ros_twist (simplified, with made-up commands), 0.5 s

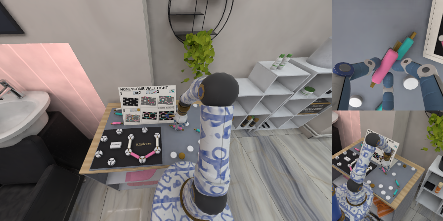R 472 28 84, 0 10 -100, 87 -49 -5, 19, tips 0 -21 146, 12 9 144, -13 9 144. Base. Head -4 47. Camera 19 145 748, 68 -5 -73, -7 -100 0

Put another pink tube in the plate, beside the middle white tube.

twist: {linear: {x: 0.000, y: 0.000, z: 0.000}, angular: {x: 0.00, y: 0.00, z: 0.00}}
gripper: {position: 0.004}
thumb: {thumb_x: 0.000, thumb_y: 0.000, thumb_z: 0.000}
index: {index_x: 0.000, index_y: 0.000, index_z: 0.000}
middle: {middle_x: 0.000, middle_y: 0.000, middle_z: 0.000}
cmd_vel: {linear: {x: 0.000, y: 0.157}, angular: {z: -0.002}}
head: {pan: 0.00, tilt: 0.00}
